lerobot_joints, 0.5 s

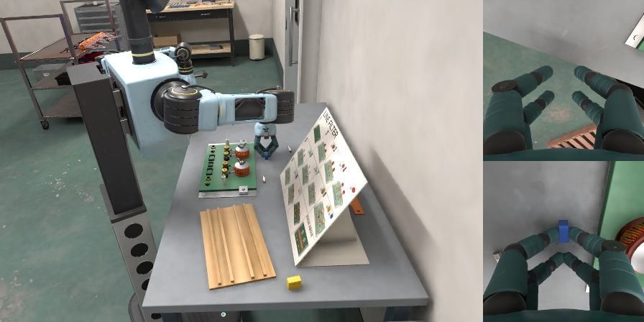R joints 80 6 -104 76 -97 73 100, 460 31 23, 0 0 -100, -88 47 0, 6, tips 18 -11 130, 19 12 131, -19 5 130, -19 -5 130. L joints 118 111 -118 134 -98 96 -75, 299 403 149, 0 0 -100, -16 -99 0, 25, tips 19 20 131, 19 -20 131, -19 -20 131, -19 20 131. Torso joints 753. Base. Camera -151 -980 713, 38 76 -53, 88 -47 -6
{"right_j1.pos": 79.9, "right_j2.pos": 6.0, "right_j3.pos": -104.0, "right_j4.pos": 75.6, "right_j5.pos": -96.5, "right_j6.pos": 72.9, "right_j7.pos": 100.1, "right_grip.pos": 5, "right_thumb_x.pos": 18.1, "right_thumb_y.pos": -10.5, "right_thumb_z.pos": 130.3, "right_index_x.pos": 18.6, "right_index_y.pos": 11.7, "right_index_z.pos": 130.9, "right_middle_x.pos": -18.6, "right_middle_y.pos": 5.3, "right_middle_z.pos": 129.6, "right_ring_x.pos": -18.6, "right_ring_y.pos": -5.3, "right_ring_z.pos": 129.7, "left_j1.pos": 117.8, "left_j2.pos": 111.0, "left_j3.pos": -117.6, "left_j4.pos": 133.6, "left_j5.pos": -98.0, "left_j6.pos": 95.8, "left_j7.pos": -74.5, "left_grip.pos": 22, "left_thumb_x.pos": 18.6, "left_thumb_y.pos": 20.4, "left_thumb_z.pos": 131.4, "left_index_x.pos": 18.6, "left_index_y.pos": -20.4, "left_index_z.pos": 131.0, "left_middle_x.pos": -18.6, "left_middle_y.pos": -20.1, "left_middle_z.pos": 131.1, "left_ring_x.pos": -18.6, "left_ring_y.pos": 20.0, "left_ring_z.pos": 130.9, "t1.pos": 752.7, "forward.pos": 0.0, "left.pos": 0.0, "turn_left.pos": 0.0}

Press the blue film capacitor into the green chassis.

{"right_j1.pos": 87.0, "right_j2.pos": 8.9, "right_j3.pos": -99.7, "right_j4.pos": 89.6, "right_j5.pos": -93.2, "right_j6.pos": 79.7, "right_j7.pos": 109.4, "right_grip.pos": 0, "right_thumb_x.pos": 18.2, "right_thumb_y.pos": 3.2, "right_thumb_z.pos": 123.6, "right_index_x.pos": 18.6, "right_index_y.pos": -11.5, "right_index_z.pos": 119.1, "right_middle_x.pos": -18.6, "right_middle_y.pos": -13.2, "right_middle_z.pos": 118.8, "right_ring_x.pos": -18.6, "right_ring_y.pos": 13.3, "right_ring_z.pos": 118.8, "left_j1.pos": 117.8, "left_j2.pos": 111.1, "left_j3.pos": -117.6, "left_j4.pos": 133.6, "left_j5.pos": -98.0, "left_j6.pos": 95.8, "left_j7.pos": -74.6, "left_grip.pos": 22, "left_thumb_x.pos": 18.7, "left_thumb_y.pos": 20.4, "left_thumb_z.pos": 131.4, "left_index_x.pos": 18.6, "left_index_y.pos": -20.2, "left_index_z.pos": 131.0, "left_middle_x.pos": -18.6, "left_middle_y.pos": -19.8, "left_middle_z.pos": 130.3, "left_ring_x.pos": -18.6, "left_ring_y.pos": 19.7, "left_ring_z.pos": 130.7, "t1.pos": 752.7, "forward.pos": 0.1, "left.pos": -0.1, "turn_left.pos": 0.0}
